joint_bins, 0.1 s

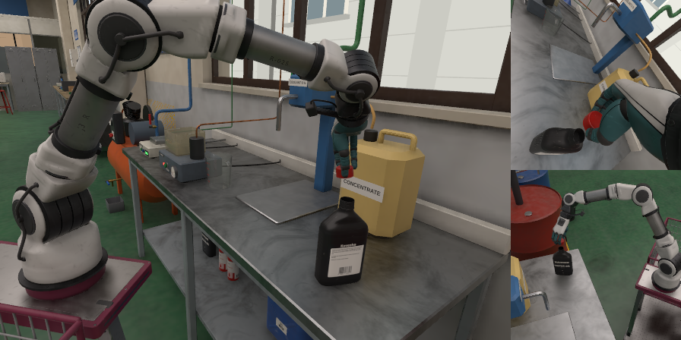R joints 108 32 38 80 19 59 -90, 460 -713 296, 2 -16 -99, 100 4 1, 31, tips 15 25 124, 20 71 125, 3 71 125, -13 66 122. Camera -250 -627 508, 94 16 -31, 18 -98 3

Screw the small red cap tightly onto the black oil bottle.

128 131 129 123 125 135 121 43 128 128 128 128 128 128 128 128 128 128 128 128
